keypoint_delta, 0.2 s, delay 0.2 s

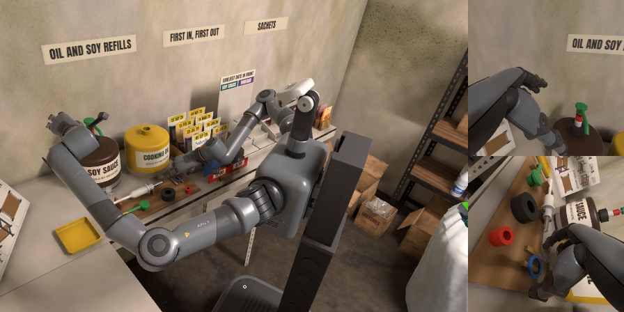R -134 913 1141, -28 87 41, -90 -9 -42, 48, tips 17 2 124, 28 90 125, 6 44 75, -13 40 67. L -433 593 927, -3 65 76, 90 35 -26, 96, tips 17 13 122, 29 -106 123, 6 -107 125, -18 -107 121. Base. Camera 957, 6 57 82, 99 -11 0

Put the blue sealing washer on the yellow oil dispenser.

R499505502499500499499500499t500500500i501500500m500500500r500500500 L500499500 B500500500
